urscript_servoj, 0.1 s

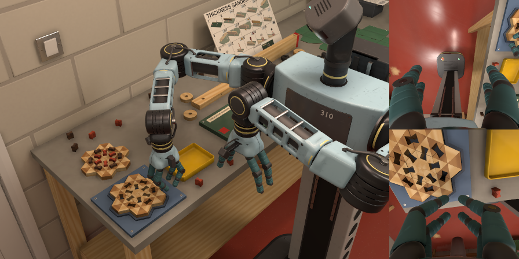R joints 89 76 -93 120 -91 83 53, 408 -292 87, 1 6 -100, -99 15 0, 15, tips 19 -16 130, 19 15 130, -19 15 130, -19 -15 130. L joints 105 9 -80 100 -73 99 4, 345 -51 245, 0 0 -100, 0 -100 0, 112, tips 19 66 131, 19 -66 131, -19 -66 131, -19 66 131. Torso joints 685. Base. Camera 974 441 1001, -54 -58 -61, -71 70 -3
servoj([1.5505, 1.3188, -1.6295, 2.0908, -1.5826, 1.4565, 0.9188]) # right
rq_move(220) # right
set_thumb([0.019, -0.016, 0.130]) # right
set_index([0.019, 0.015, 0.130]) # right
set_middle([-0.019, 0.015, 0.130]) # right
set_ring([-0.019, -0.015, 0.130]) # right
servoj([1.8322, 0.1531, -1.3952, 1.7417, -1.2757, 1.7338, 0.0648]) # left
rq_move(0) # left
set_thumb([0.019, 0.066, 0.131]) # left
set_index([0.019, -0.066, 0.131]) # left
set_middle([-0.019, -0.066, 0.131]) # left
set_ring([-0.019, 0.066, 0.131]) # left
set_torso([0.685])
set_base([0.000, 0.000, 0.0000])

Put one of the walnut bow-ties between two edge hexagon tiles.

servoj([1.5388, 1.2253, -1.6363, 2.1345, -1.6290, 1.4828, 0.9723]) # right
rq_move(233) # right
set_thumb([0.019, -0.012, 0.129]) # right
set_index([0.019, 0.011, 0.129]) # right
set_middle([-0.019, 0.010, 0.129]) # right
set_ring([-0.019, -0.010, 0.129]) # right
servoj([1.8324, 0.1523, -1.3950, 1.7417, -1.2759, 1.7334, 0.0656]) # left
